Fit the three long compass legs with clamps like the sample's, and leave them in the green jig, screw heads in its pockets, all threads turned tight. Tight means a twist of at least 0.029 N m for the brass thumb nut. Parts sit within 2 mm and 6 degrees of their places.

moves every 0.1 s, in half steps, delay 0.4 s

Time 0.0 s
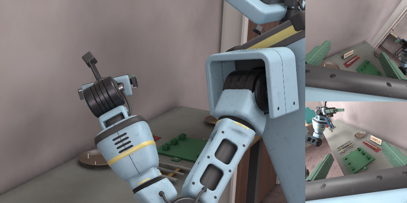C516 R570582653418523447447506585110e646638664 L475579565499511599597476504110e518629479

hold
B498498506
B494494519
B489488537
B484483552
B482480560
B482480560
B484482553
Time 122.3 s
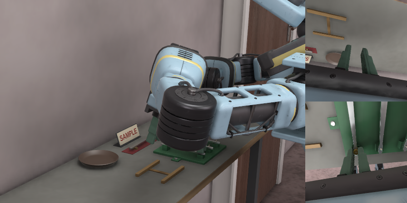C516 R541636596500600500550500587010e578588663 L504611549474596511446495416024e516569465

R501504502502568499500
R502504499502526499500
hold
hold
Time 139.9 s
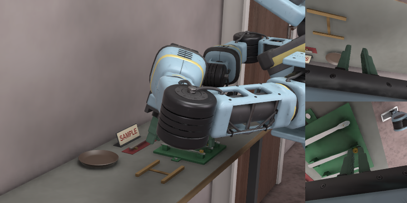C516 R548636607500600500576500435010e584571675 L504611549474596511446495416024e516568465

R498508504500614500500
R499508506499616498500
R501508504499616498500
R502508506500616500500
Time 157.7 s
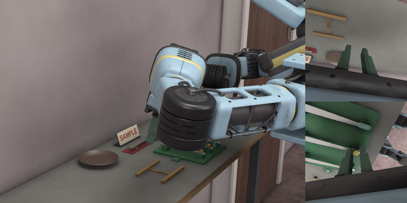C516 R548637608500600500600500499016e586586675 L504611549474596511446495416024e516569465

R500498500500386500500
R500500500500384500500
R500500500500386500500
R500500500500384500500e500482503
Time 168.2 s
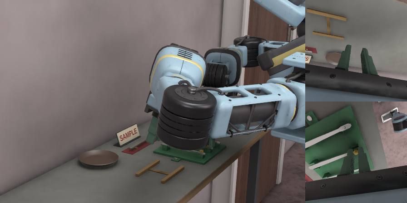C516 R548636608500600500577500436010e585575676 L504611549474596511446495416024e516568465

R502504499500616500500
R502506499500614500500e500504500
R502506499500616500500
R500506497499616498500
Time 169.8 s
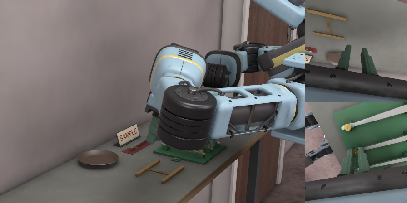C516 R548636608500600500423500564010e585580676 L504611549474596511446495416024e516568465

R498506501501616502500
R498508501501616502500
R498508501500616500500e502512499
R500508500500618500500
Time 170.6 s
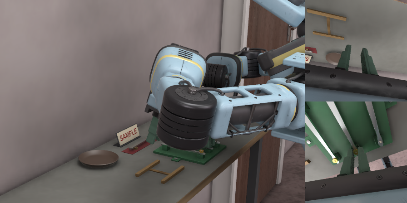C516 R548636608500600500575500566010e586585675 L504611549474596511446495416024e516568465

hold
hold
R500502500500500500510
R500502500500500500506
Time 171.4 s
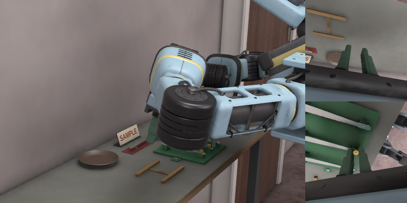C516 R548637608500600500600500499020e586588675 L504611549474596511446495416024e516568465

R499498498500388500500e497480502
R500500500500386500500
R500500500500388500500
R500500500500388500500
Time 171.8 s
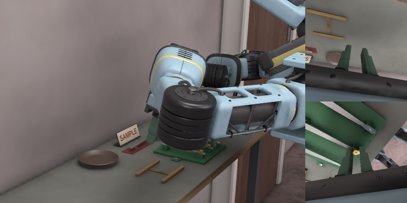C516 R548636608500600500595500532016e586587675 L504611549474596511446495416024e516568465

R500500500500388500500
R500500500500386500500
R500500500500388500500
R500500500499388498500e498484501
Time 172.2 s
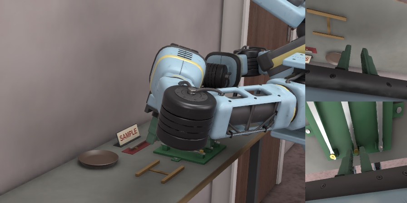C516 R548636608500600500539500592016e586584675 L504611549474596511446495416024e516568465

R500500500499388498500
R500498500500388500500
R500500500500386500500
R500500500500386500500
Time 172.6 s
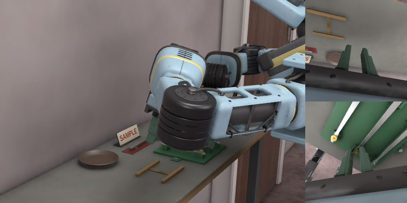C516 R548636608500600500457500590016e586582675 L504611549474596511446495416024e516568465

R500500500500388500500
R500500500500388500500e499488498
R500500500500388500500
R500500500500388500500
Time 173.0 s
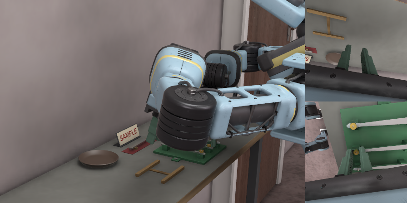C516 R548636608500600500404500528016e585579676 L504611549474596511446495416024e516568465

R500502500500388500500
R500502500500388500500
R500500500500388500500
R500500500500386500500e498488497
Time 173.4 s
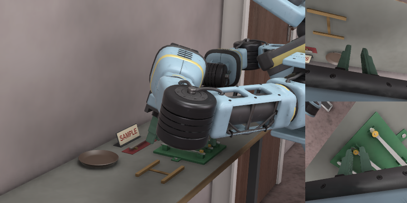C516 R548636608500600500415500447016e585577675 L504611549474596512446495416024e516568465

R500500500500388500500
R500500500500388500500
R500500500502396499500
R500500500500436500500
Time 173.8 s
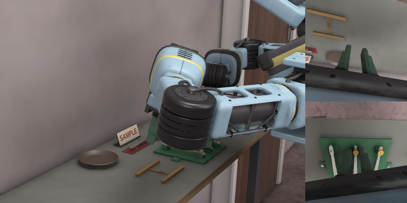C516 R548636608500600500483500401016e585577676 L504611549474596511446495416024e516568465

R500500500500476500500
R500500500
hold
R500500500500502500484
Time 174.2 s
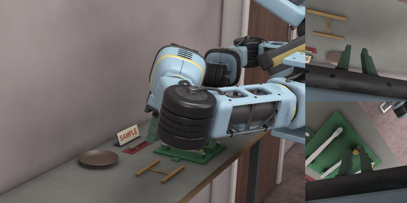C516 R548636608500600500560500420016e585575675 L504611549474596511446495416024e516568465

hold
hold
hold
R500500500500496500500
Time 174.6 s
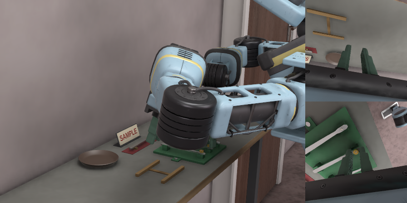C516 R548636608500600500569500427016e585575675 L504611549474596511446495416024e516568465

R500500500500482500500
R500500500500470500500
R500504500500478500500
R500508500500500500500
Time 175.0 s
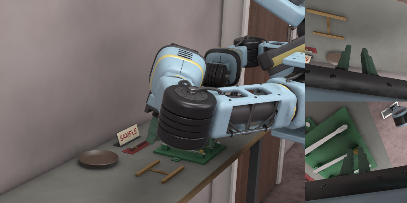C516 R548636608500600500568500427010e585575675 L504611549474596511446495416024e516568465

R500508500500546500500
R500508500500592500500e499506498
R500508500500614500500e499506498
R500508500500616500500e500508500
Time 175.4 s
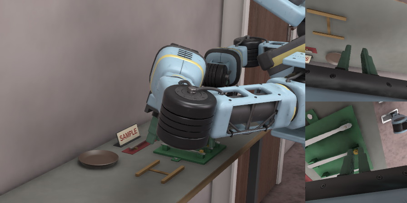C516 R548636608500600500578500438010e585575676 L504611549474596511446495416024e516568465

R500508500499618498500e501510502
R502508499499618498500
R502508499500620500500
R502508499500618500500
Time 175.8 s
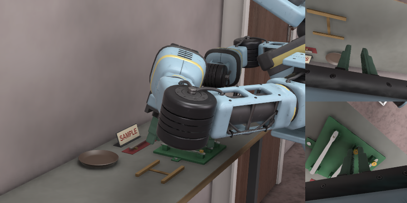C516 R548636608500600501524501403010e585575675 L504611549474596511446495416024e516568465

R502508499500618500500
R502508499500618500500
R502508499498618501500
R500508497498618501500
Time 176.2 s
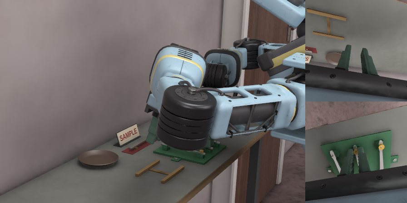C516 R548636608500600501441501419010e585577675 L504611549474596511446495416024e516568465

R500508497500618500500e501508502
R499508498500618500500
R499508498500618500500
R499508498498618501500
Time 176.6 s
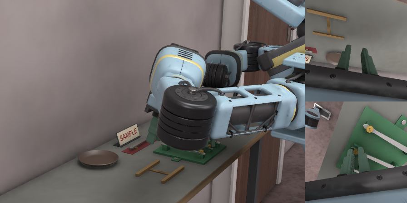C516 R548636608500600500400500493010e585579676 L504611549474596511446495416024e516568465

R499508498498618501500
R499508498500620500500
R500508500500620500500
R500508500500618500500
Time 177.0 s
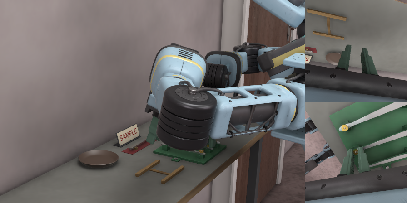C516 R548636608500600501430500571010e585581675 L504611549474596511446495416024e516568465

R498508501500618500500e502514499
R498508501500618500500e502512499
R498510501500620500500
R498510501500620500500
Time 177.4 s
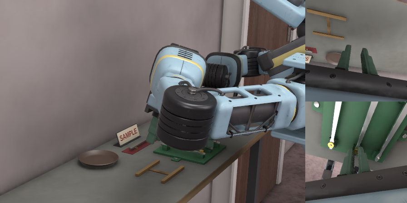C516 R548636608500600500509500600010e586584675 L504611549474596511446495416024e516568465

R501510502502620499500
R501510502502610499500
R501508502500570500500
hold
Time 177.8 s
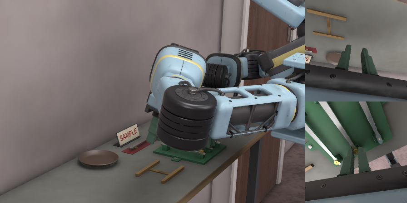C516 R548636608500600500582500557010e586587675 L504611549474596511446495416024e516568465

hold
hold
R501504502
R501502502500502497510
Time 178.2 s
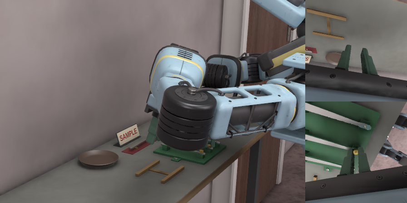C516 R548636608499600500600501499010e587590674 L504611549474596511446495416024e516568465

R501500502502502499508
R500500500500502500500
hold
hold
hold
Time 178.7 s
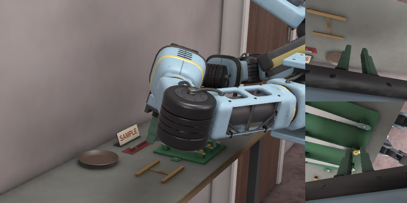C516 R548637608500600500600500498020e587590674 L504611549474596511446495416024e516568465

R500490500
R500478500
R501462502500496500500
R503452510501488502500
R507464532503462508500
R511484554507436512500
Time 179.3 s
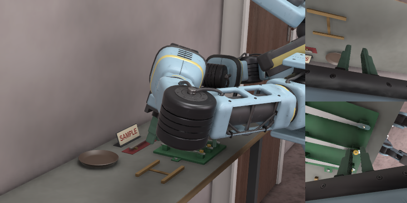C516 R548636608500600500600500497018e587590674 L504611549474596511446495416024e516568465

R514496568510424513500e551482554
R512500569511424514500e557480555
R512504569514424512500e560484552
R512504566516424511500e561486547
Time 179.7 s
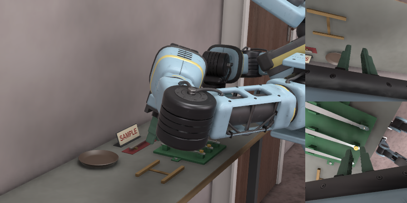C516 R549628611497600501599502511018e588585677 L504611549474596512446495416024e516568465

R512502566517422510500
R514504568520422507500
R514502568521424504500
R514504568520424500500
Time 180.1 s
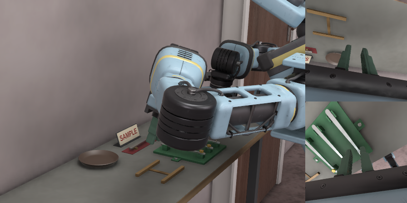C516 R552628626486599505577508563018e600581689 L504611549474596511446495416024e516568465

R514504568520424497500e566484528
R514504568519424495500e567482525
R512504566518426494500e559484518
R514506568517424490500
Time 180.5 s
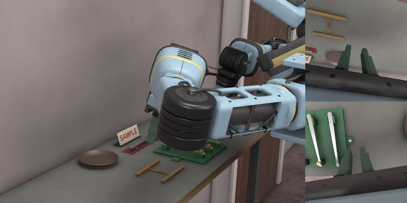C516 R555628640477597507530500595018e614579697 L504611549474596511446495416024e516568465

R512506566516424488500
R514506568515422486500
R515506566512422483500
R514506568511422482500
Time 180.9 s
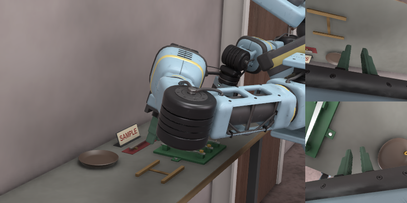C516 R558629654475597507474486596018e628576703 L504611549474596512446495416024e516568465

R512506566508422481500e517490502
R512506566504422482500e514490502
R514506565502422483500e511494502
R514510562501424484500e508500501
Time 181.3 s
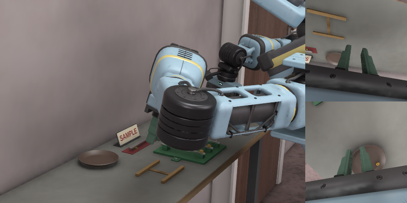C516 R561630669482598505425483564018e638574704 L504611549474596511446495416024e516568465

R510522550500440487500e500504500
R507532532498462491500
R502530516499480496500
R501522504
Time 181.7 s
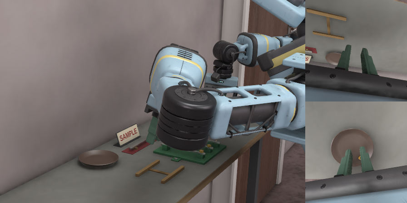C516 R564632683493600502401493512018e641573705 L504611549474596511446495416024e516568465

hold
hold
hold
R496506501
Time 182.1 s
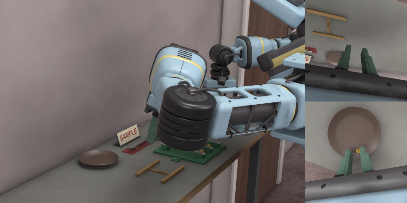C516 R565637691500600500402500480018e641574705 L504611549474596511446495416024e516568465

R494512499
R494516499
R497514500
R499512498
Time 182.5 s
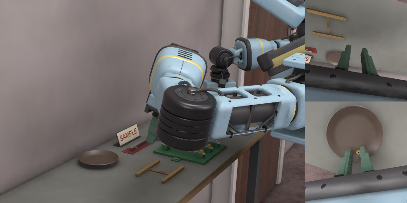C516 R565639691500600500402500480018e641575705 L504611549474596511446495416024e516568465

R499508498
R500504500
hold
hold
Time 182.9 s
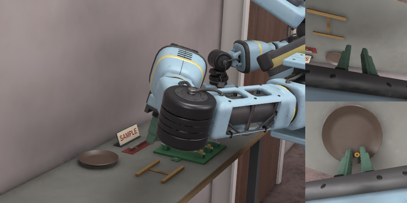C516 R564642691500600500402500480018e640576705 L504611549474596511446495416024e516568465

R500498503
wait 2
R498502501
hold
R500502500
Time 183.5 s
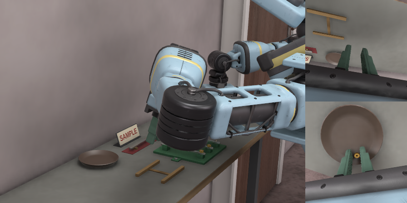C516 R564642691500600500402500480018e639576705 L504611549474596511446495416024e516568465

hold
hold
R500502500500500500482
hold
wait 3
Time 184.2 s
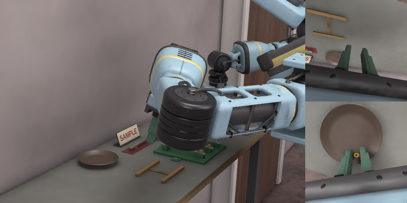C516 R564642691500600500402500480018e639576705 L504611549474596511446495416024e516568465

hold
R500492500
R500480500
R499460498501498502500
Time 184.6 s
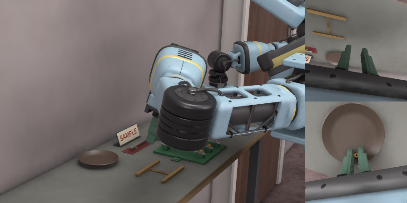C516 R564642691500600500402500480010e639576705 L504611549474596511446495416024e516568465

R500450490501492502500
R497458462506468508500
R492474436509442516500
R490486420515428519500e500492500
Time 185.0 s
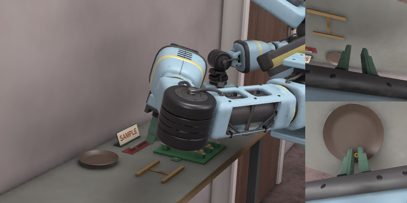C516 R564640691500600500402500480010e640576705 L504611549474596511446495416024e516568465

R490492414519424518500e492494499
R491494412521424514500e478496497
R489496413520424510500e466498495
R489496413518424504500e450496490
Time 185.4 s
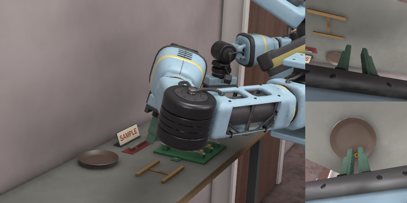C516 R563632684493600503410495457010e641573705 L504611549474596511446495416024e516568465

R490496414518426497500e438490487
R492496413516426491500
R489496413514426485500
R489498413510426480500
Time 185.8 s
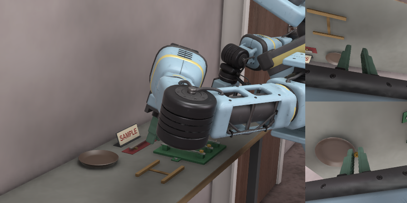C516 R561630665478597510448497415010e636572704 L504611549474596511446495416024e516568465

R490500414505426476500
R492498413501424474500
R492500416499426476500e421490452
R492510430497440480500
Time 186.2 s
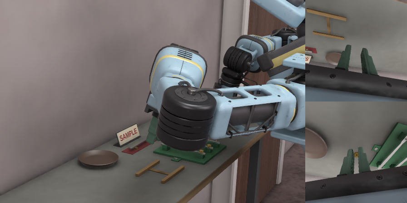C516 R559629646479597509503509400010e621570700 L504611549474596511446495416024e516568465

R494522449496456485500
R498524474497476492500
R500520493
hold
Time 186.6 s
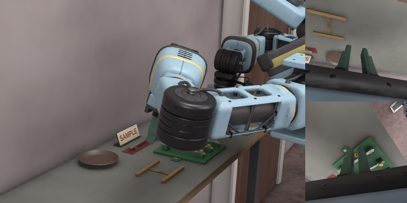C516 R557629628494600503557506418010e602568691 L504611549474596511446495416024e516569465

hold
R500500500
hold
hold
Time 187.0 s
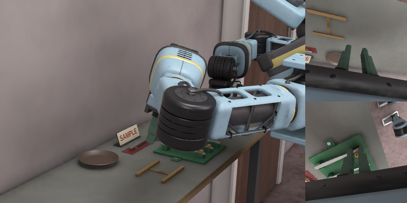C516 R556634621500600500573500432010e596571687 L504611549474596511446495416024e516569465

hold
R500502497
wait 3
R500502500
R500504500
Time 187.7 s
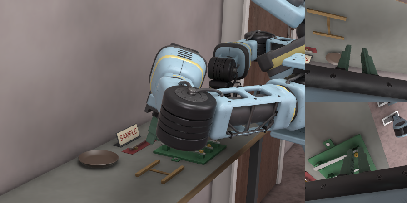C516 R556634621500600500573500431010e596571686 L504611549474596511446495416024e516569465

R500506500
R500506500
R500508500
R500508500
R500506500
hold
